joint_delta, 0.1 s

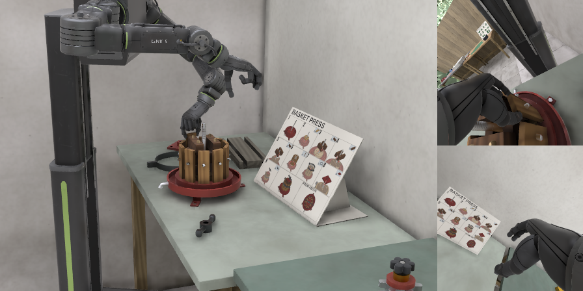R joints 84 90 -89 117 90 -33 4, 492 -330 450, 20 19 -96, 89 38 26, 59, tips 12 4 105, 20 75 105, 6 75 106, -9 34 55, -18 33 50. L joints 41 44 -81 109 87 -68 -83, 284 98 186, 0 -1 -100, 74 67 -1, 21, tips 13 -16 104, 13 -62 105, 6 -38 53, -9 -36 47, -18 -35 43. Torso joints 920. Base. Camera 605 -2062 847, -10 95 -31, 99 11 1

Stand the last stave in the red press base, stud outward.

R500500500500500500500501t500500500i500500500m500500500r500500499l500500499 L495496498490497505493485t501488498i502512498m500500500r500501500l500500500 B500500500
